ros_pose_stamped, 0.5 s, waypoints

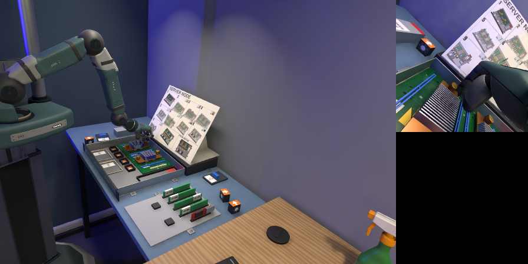R 223 551 894, 8 25 -97, 30 92 26, 0, tips 21 44 80, 17 51 125, 6 44 75. Base. Camera 1091 -449 1548, -45 80 -40, 85 52 9
pose: {position: {x: 0.2232, y: 0.5507, z: 0.8937}, orientation: {x: 0.155, y: 0.979, z: 0.129, w: 0.021}}
gripper: {position: 0.0000}
thumb: {thumb_x: 0.0208, thumb_y: 0.0443, thumb_z: 0.0802}
index: {index_x: 0.0166, index_y: 0.0511, index_z: 0.1255}
middle: {middle_x: 0.0061, middle_y: 0.0439, middle_z: 0.0746}
base: {forward: 0.0000, left: 0.0000, turn_left: 0.000}

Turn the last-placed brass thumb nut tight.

pose: {position: {x: 0.1993, y: 0.5574, z: 0.9102}, orientation: {x: 0.132, y: 0.982, z: 0.130, w: 0.017}}
thumb: {thumb_x: 0.0214, thumb_y: 0.0447, thumb_z: 0.0801}
index: {index_x: 0.0169, index_y: 0.0473, index_z: 0.1240}
middle: {middle_x: 0.0060, middle_y: 0.0437, middle_z: 0.0747}
